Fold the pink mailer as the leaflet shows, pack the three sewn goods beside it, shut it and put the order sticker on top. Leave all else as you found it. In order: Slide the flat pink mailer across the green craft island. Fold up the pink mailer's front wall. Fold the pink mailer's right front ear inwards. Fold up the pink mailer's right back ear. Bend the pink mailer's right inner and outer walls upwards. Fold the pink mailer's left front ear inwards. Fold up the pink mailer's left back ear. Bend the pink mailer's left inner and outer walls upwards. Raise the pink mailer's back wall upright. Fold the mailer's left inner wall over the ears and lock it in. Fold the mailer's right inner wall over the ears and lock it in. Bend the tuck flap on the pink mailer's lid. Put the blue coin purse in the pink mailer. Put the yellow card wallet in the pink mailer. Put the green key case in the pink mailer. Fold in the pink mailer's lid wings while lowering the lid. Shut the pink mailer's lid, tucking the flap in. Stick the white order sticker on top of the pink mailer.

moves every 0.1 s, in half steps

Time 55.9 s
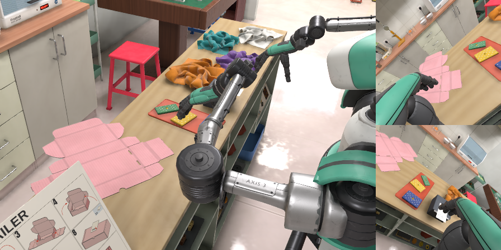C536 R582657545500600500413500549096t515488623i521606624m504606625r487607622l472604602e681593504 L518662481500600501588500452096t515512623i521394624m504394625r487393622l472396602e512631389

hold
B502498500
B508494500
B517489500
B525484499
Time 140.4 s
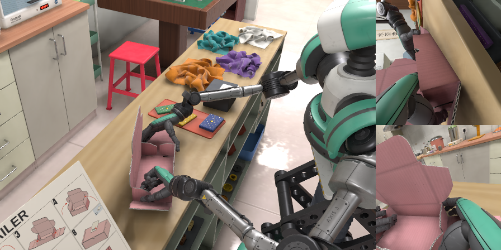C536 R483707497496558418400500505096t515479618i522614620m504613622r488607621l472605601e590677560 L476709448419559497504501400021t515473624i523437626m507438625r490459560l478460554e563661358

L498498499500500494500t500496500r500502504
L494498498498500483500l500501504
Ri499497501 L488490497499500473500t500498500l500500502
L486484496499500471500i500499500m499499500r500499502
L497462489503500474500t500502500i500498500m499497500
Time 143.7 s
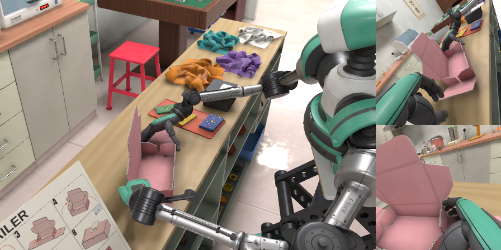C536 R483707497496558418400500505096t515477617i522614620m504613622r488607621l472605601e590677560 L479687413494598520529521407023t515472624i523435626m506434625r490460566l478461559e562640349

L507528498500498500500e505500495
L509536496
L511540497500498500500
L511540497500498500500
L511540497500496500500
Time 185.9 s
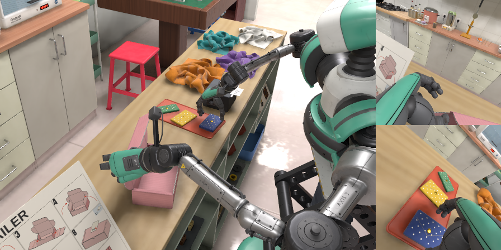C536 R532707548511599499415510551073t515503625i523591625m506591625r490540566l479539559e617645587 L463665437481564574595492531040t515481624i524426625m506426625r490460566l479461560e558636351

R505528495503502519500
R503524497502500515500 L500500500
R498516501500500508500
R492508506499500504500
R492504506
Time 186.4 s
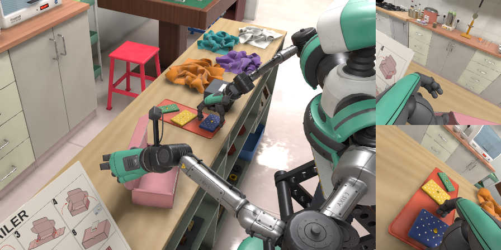C536 R531712548500600500414500552073t515503625i523591625m506591625r490540566l479539559e619644587 L463665437481564574595492531040t515481624i524426625m506426625r490460566l479461560e558636351

R495506503
hold
hold
hold
Rt501500500i500497500m500497500
Ri500494500m500495500
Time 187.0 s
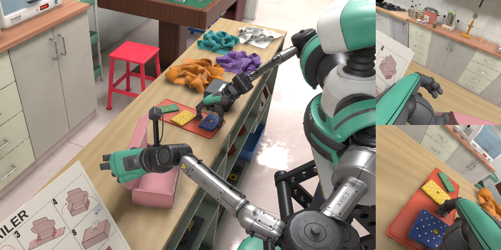C536 R531713549500600500414500552074t514502624i523590625m506591625r490540566l479539559e619645586 L464665437481564574595492531040t515481624i524426625m506426625r490460566l479461560e559636351

R500504500m500495500
Ri500494500m500495500
Ri500495500m500495500
Ri500495500m500495500
Ri500495500m500495500
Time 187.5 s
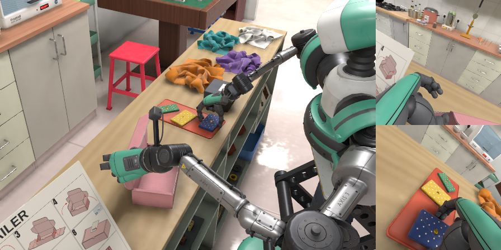C536 R531713549500600500414500551066t515501624i523581625m506583625r490540566l479539559e619645586 L464665437481564574595492531040t515481624i524426625m506426625r490460566l479461560e559636351

Ri500495500m500495500
Ri500495500m500495500
Ri500495500m500495500
Ri500495500m500495500
Ri500495500m500495500
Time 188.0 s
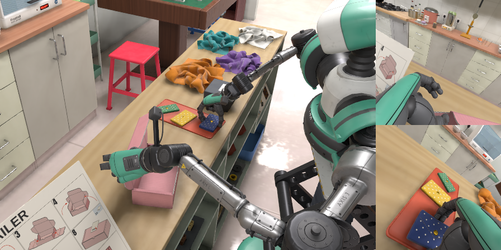C536 R531713549500600500414500551059t515501624i523574625m506575625r490540566l479539559e619645586 L464665437481564574595492531040t515481624i524426625m506426625r490460566l479461560e559636351

Ri500495500m500495500
Ri500495500m500495500
Ri500495500m500495500
Ri500495500m500495500
Ri500494500m500495500
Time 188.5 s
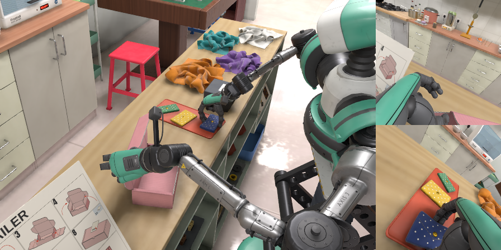C536 R530713549500600500414500551053t515501624i524568626m506569625r490540566l479539559e619645586 L463665437481564574595492531040t515481624i524426625m506426625r490460566l479461560e559636351

Ri500494500m500495500
Ri500493499m500494499
Ri500492499m500494499
Rt500502500i500493499m500494499
Ri500494500m500495500
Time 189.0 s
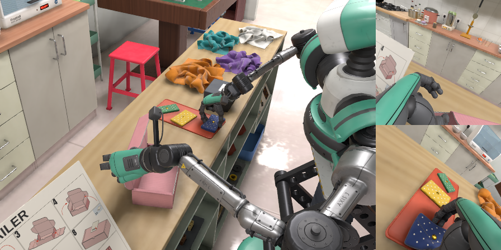C536 R530713549499600500414500552048t515500624i524562626m506563625r490540566l479539559e619645586 L463665437481564574595492531040t515481624i524426625m506426625r490460566l479461560e558636351

Ri500493500m500495500
Ri499493499m500494499
Ri499491499m500494499
Ri499491499m500494499
Ri499491499m500494500
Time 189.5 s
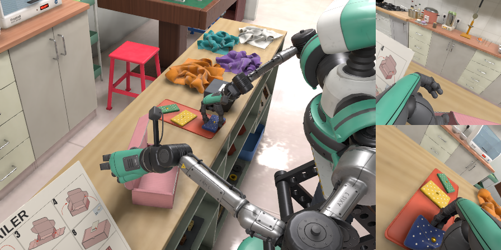C536 R530712549499600500414499552042t515499624i524555627m506558626r490540566l479539559e619645586 L463665437481564574595492531040t515481624i524426625m506426625r490460566l479461560e559636351

Ri499491497m500494499
Rm500493499
Ri500496499m500494499
Rm500494500
Rt500506500i499500500m499498499
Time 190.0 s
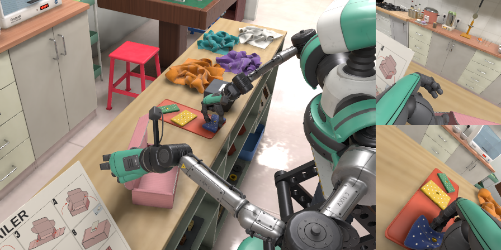C536 R530713549500600500414500552035t515500624i525548625m507550626r490540566l479539559e619645586 L463665437481564574595492531040t515481624i524426625m506426625r490460566l479461560e558636351

Rt500513501i498497499m499496498r500500498l500500499
Rt501518500i497494498m499494496r500500497l501500497
Rt501520500i498492497m499492496r500500497
Rr500500497l501501497
Rt501520499i499495498m499493498r500500497
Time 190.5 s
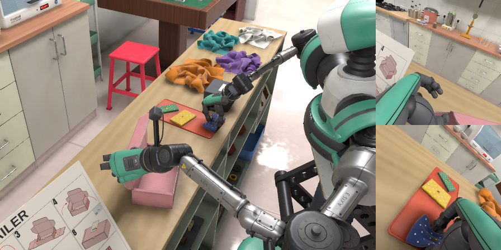C536 R531713548500600499414501552024t515506625i523544624m505546623r490540563l479540556e619645586 L464665437481564574595492531040t515481624i524426625m506426625r490460566l479461560e559636351

Rt501520498r500500497l500500498
Rt501520498r500500497l500500498
Rt501520498l500500498
Rr500501497l500501498
Rl500501498
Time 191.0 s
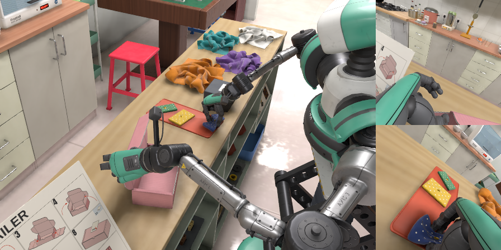C536 R531713548500600499414500552019t515511624i523544623m505545625r490540559l479540553e619645586 L464665437481564574595492531040t515481624i524426625m506426625r490460566l479461560e559636351

hold
Rt501518498r499501499l500501499
hold
Rr500501499
Rt501518498r500502499
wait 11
R499500502
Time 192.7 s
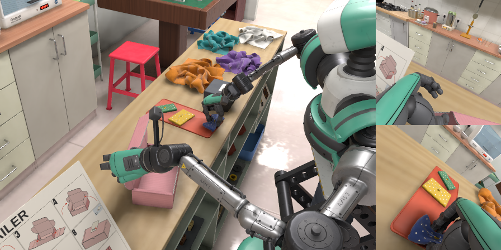C536 R531713548500600499414500552019t514511624i523544624m505545625r490543556l478542551e619645586 L464665437481564574595492531040t515481624i524426625m506426625r490460566l479461560e558636351

R499498502
R499498502
Rm501494497
Rt501517498
hold
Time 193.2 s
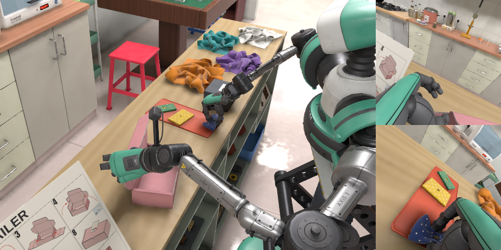C536 R531712549500600500414500552017t514513624i523544624m507546625r490543556l478542551e619645587 L463665437481564574595492531040t515481624i524426625m506426625r490460566l479461560e558636351

Rt502517498
R500494500501500498500
R500484500500500494500t502517498
R498470501499500487500
R496458501499500481500t501516498
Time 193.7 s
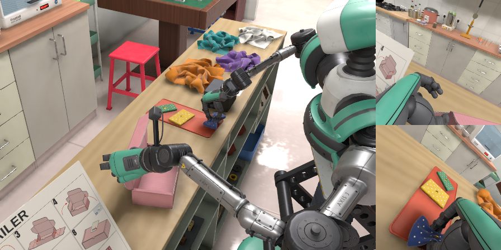C536 R531708549506600499415505552016t515514624i523545624m507546625r490543556l478542551e618645587 L463665437481564574595492531040t515481624i524426625m506426625r490460566l479461560e558636351

R496452501497500479500
R498450501497500479500t501516498
R498462501498500483500
hold
hold
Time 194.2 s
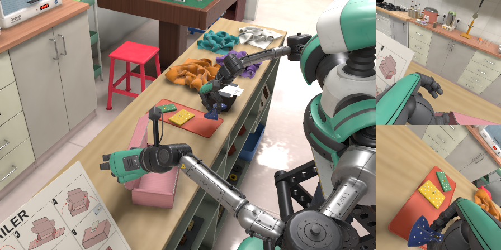C536 R530700549519598498416517552016t515515624i523545624m507546625r490543556l478542551e614648585 L463665437481564574595492531040t515481624i524426625m506426625r490460566l479461560e558636351

hold
R500494500
R501466498500498500500
R498440493
R492440477499494502500
R482458458500492506500
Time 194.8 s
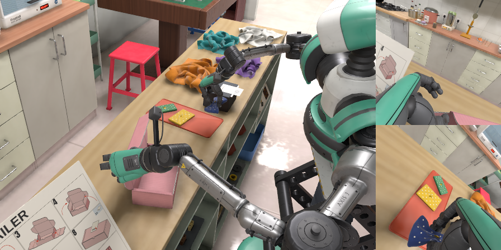C536 R530692548519598498416517551016t515515624i523545624m507546625r490543556l478542551e612648585 L463665437481564574595492531040t515481624i524426625m506426625r490460566l479461560e559636351

R468478434500488508500
R457486412499486510500
R452492400499484510500
R452494399501484511500
R454496401501484511500
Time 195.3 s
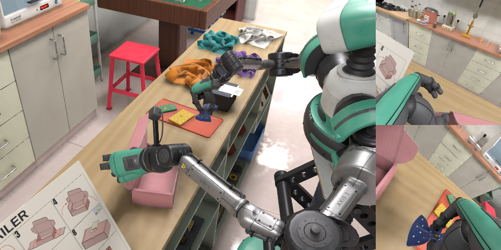C536 R519687526510599500408510539016t515515624i523545624m507546625r490543556l478542551e594664574 L463665437481564574595492531040t515481624i524426625m506426625r490460566l479461560e558636351

R454496401499482512500
R454496401499482512500
R454496401499484512500
R454496399499484512500
R454496399499484512500e444506440
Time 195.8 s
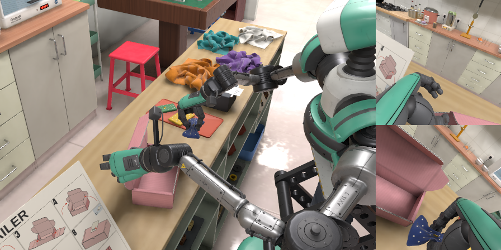C536 R507686500501600501403500525016t515515624i523545624m507546625r490543556l478542551e577671558 L463665437481564574595492531040t515481624i524426625m506426625r490460566l479461560e558636351

R454496401499484510500e446500438
R453496403499484510500e451498435
R454496401499486510500e454498430
R454498401500488508500e455494428
R454508407e460492425
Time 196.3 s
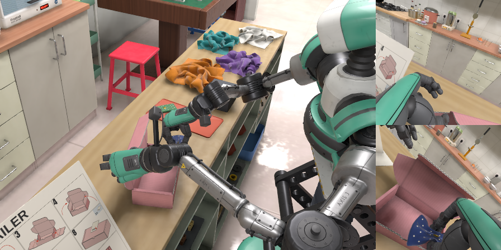C536 R494685475492600502401492512016t515515624i523545624m507546625r490543556l478542551e564670540 L463665437481564574595492531040t515481624i524426625m506426625r490460566l479461560e559636351

R455520418e469494430
R464534441498500501500e485500448
R476552467
R480576491
R481594501
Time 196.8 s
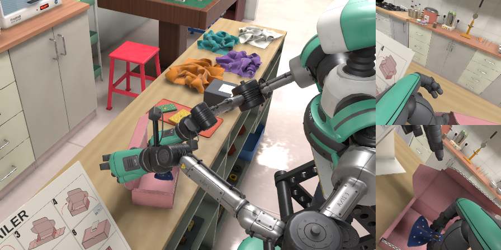C536 R486696461491600501401491511016t515515624i523545624m507546625r490543556l478542551e560670528 L463665437481564574595492531040t515481624i524426625m506426625r490460566l479461560e559636351

R484588504
R487564503
R493534502
hold
hold
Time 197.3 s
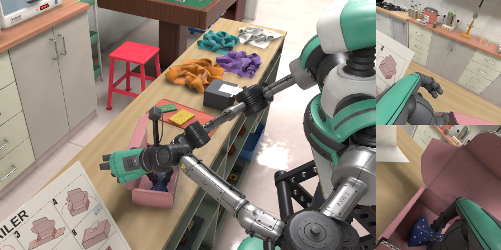C536 R483710461491600501401491511016t515515624i523545624m507546625r490543556l478542551e563674527 L463665437481564574595492531040t515481624i524426625m506426625r490460566l479461560e559636351

hold
Rm498494496
R502498501t501512499i500504501m499503499r500499502l501499501
R504498499t501506500i502518503m500519501r500499504l501499503
Rt500502500i500530501m501529501r500498507l501498507
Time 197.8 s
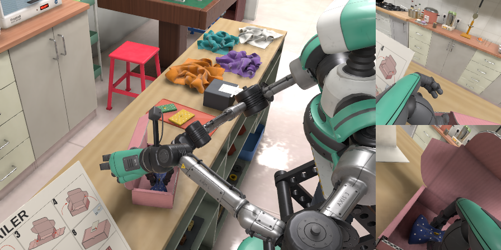C536 R484710462491600501401491511027t515516624i525557627m508560627r490542559l479541553e563674527 L463665437481564574595492531040t515481624i524426625m506426625r490460566l479461560e559636351

R504498499i499526499m499521499r500499505
R504498501i498520496m498517497
R504498501i499509498m497511497r500500502l500500502
R504498499i500501500m499504499r500500502
R504498499i500497501m500499501r500500502l500499501
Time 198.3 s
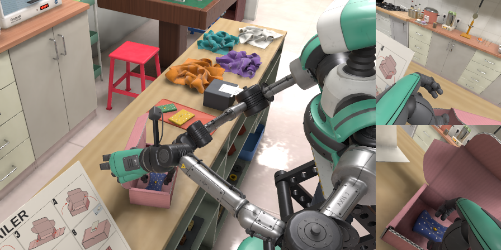C536 R484709461491600501401491511049t515517624i523580625m505581624r490541565l479540559e564674528 L463665437481564574595492531040t515481624i524426625m506426625r490460566l479461560e559636351

R504498499m501496501
R504498501m501497501r500499501
R504496499
R504478499t500499500e493490504
R504454501
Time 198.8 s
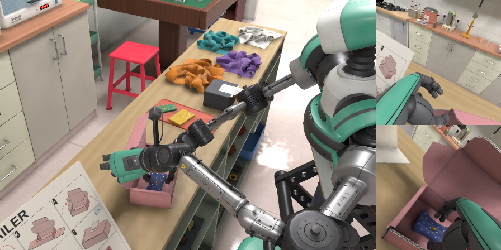C536 R485707461491600501401491511046t515517624i523578625m507578625r490540566l479539559e564674528 L463665437481564574595492531040t515481624i524426625m506426625r490460566l479461560e559636351

R505426505
R507414512t500497500i500503500m500503500
R509420529t500491500i500509500m500509500
R512444551t501489500i500511500m500511500
R515470578e516494564
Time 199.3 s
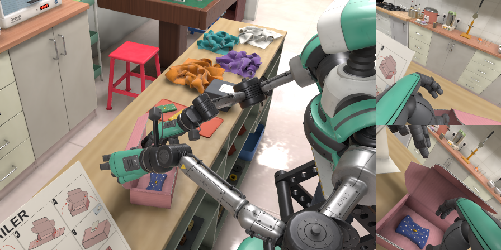C536 R488689469491600501401491511065t515507624i523587625m507587625r490540566l479539559e561670533 L463665437481564574595492531040t515481624i524426625m506426625r490460566l479461560e559636351

R520486598500502500500e531498580
R521494609501510498500t500498500e539500581
R521498609499516498500e541500571
R520498606499520496500e541496563
R520500606499522496500e542494559
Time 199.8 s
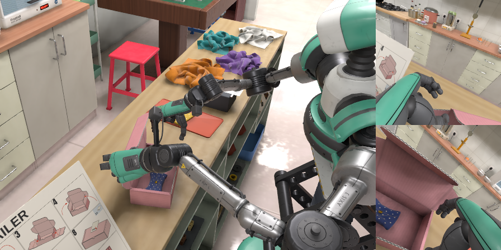C536 R493688496493600501403493522070t515504624i523589625m507589625r490540566l479539559e571670552 L463665437481564574595492531040t515481624i524426625m506426625r490460566l479461560e559636351

R520498606499524496500e543490557
R519500608499526496500
R519500608499526496500
R519500608501524496500
R520498606501524496500
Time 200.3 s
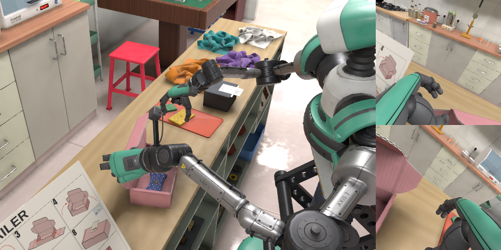C536 R498688524496600501410496543070t515504624i523589625m507589625r490540566l479539559e583667566 L463665437481564574595492531040t515481624i524426625m506426625r490460566l479461560e559636351

R520498606499524496500
R519500608499524496500e546470545
R520502606499524496500e547466543
R516512595499520496500
R515524578499516498500
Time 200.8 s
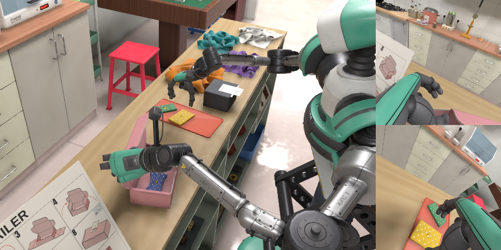C536 R502690550500600500420500560070t515504624i523589625m507589625r490540566l479539559e595660576 L463665437481564574595492531040t515481624i524426625m506426625r490460566l479461560e559636351

R510538550501510498500
R505546526
R502552509
R499550502
R501534498
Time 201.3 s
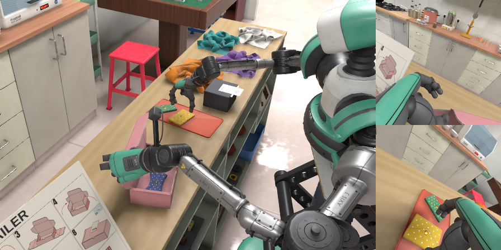C536 R503702555500600500422500562070t515504624i523589625m507589625r490540566l479539559e600661578 L463665437481564574595492531040t515481624i524426625m506426625r490460566l479461560e559636351

hold
hold
hold
R499524498
R497548497
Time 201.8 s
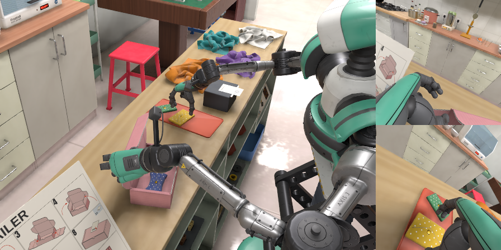C536 R503704555500600500422500562070t515504624i523589625m507589625r490540566l479539559e600662577 L463665437481564574595492531040t515481624i524426625m506426625r490460566l479461560e559636351

R499552498
R500532500
R500516500
R500508500
R500506500
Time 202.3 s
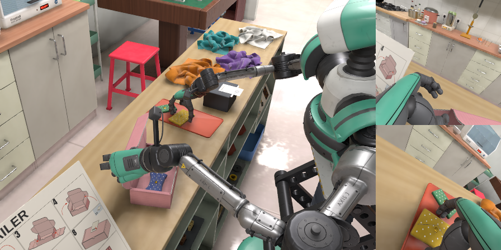C536 R503712554500600500422500562070t515504624i523589625m507589625r490540566l479539559e601664576 L463665437481564574595492531040t515481624i524426625m506426625r490460566l479461560e559636351

R500506500
R500504500
hold
hold
Rt500504500i500496500m500497500
Rt500506500i500493500m500495500
